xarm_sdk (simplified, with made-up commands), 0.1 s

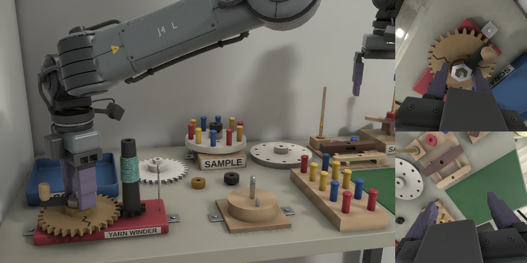R 391 28 185, 0 0 -100, 0 -100 0, 94. L 17 580 61, 0 0 -100, 64 77 0, 46. Base. Camera -595 263 388, 94 17 -31, 18 -98 0
right.set_servo_cartesian([390.8, 27.8, 184.6, 180.0, 0.0, 0.0])
right.set_gripper_position(850)
left.set_servo_cartesian([16.5, 580.0, 60.8, -179.9, -0.1, 140.3])
left.set_gripper_position(412)
base.move(0.0, 0.0, 0.0)

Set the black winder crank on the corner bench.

right.set_servo_cartesian([390.4, 27.8, 184.4, 180.0, 0.0, 0.0])
left.set_servo_cartesian([16.5, 579.9, 61.0, -179.9, -0.1, 140.6])
left.set_gripper_position(50)
base.move(0.2, 0.1, 0.0)
